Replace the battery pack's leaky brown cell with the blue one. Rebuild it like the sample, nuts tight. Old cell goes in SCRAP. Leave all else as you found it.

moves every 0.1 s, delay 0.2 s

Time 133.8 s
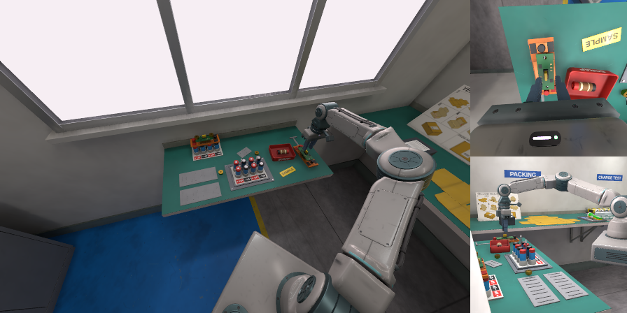C550 R596655397500600500405500469026e608583310 E532550

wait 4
R503509500500502500500
R505518500500503500500
R505523500e505514501
R502519500
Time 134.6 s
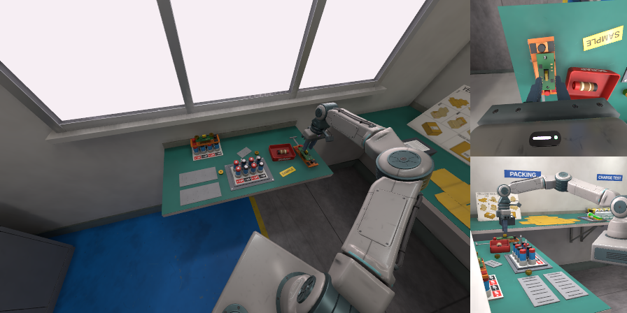C550 R597657397500600500404500471026e609585311 E532550

R501511500
R500504500
hold
R500500500500500500482
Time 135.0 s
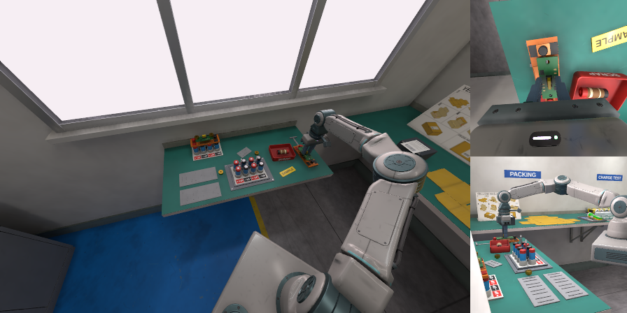C550 R598664397500600500404500472026e610588311 E532550

hold
hold
hold
hold
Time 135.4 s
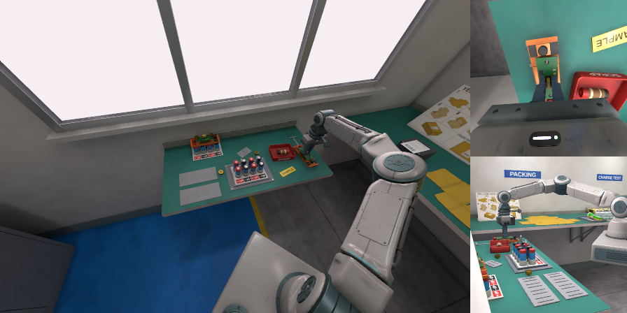C550 R598664397500600500404500472011e610588311 E532550

hold
R501498500
R501497500500499500500
R502497500500498500500
R503499500500497500500
R503500500500497500500
hold
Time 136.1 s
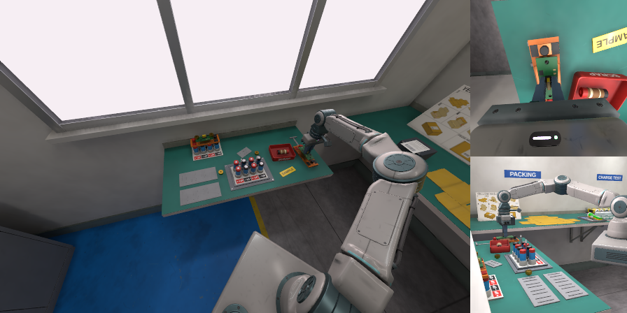C550 R599663398500600500405500470011e610588311 E532550

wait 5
R499501500
R499502500
R499502499
hold
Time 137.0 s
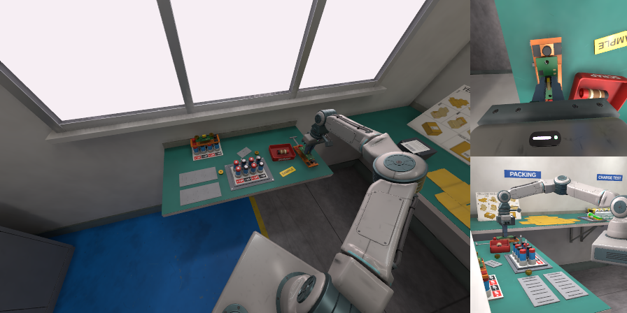C550 R599663398500600500405500468011e610589311 E532550

hold
R500500500500500500540
R500500500500500500540
R500500500500500500540
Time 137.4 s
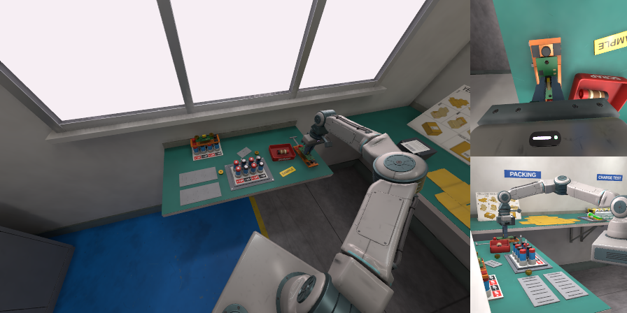C550 R599664397500600500405500468011e610588311 E532550

R500500500500500500519
hold
hold
hold
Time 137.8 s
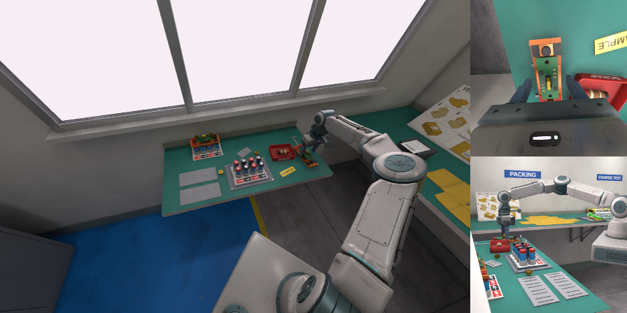C550 R599664397500600500405500468070e610589311 E532550

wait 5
R500506500
R500513500
R500517500
R500514501
R500508500
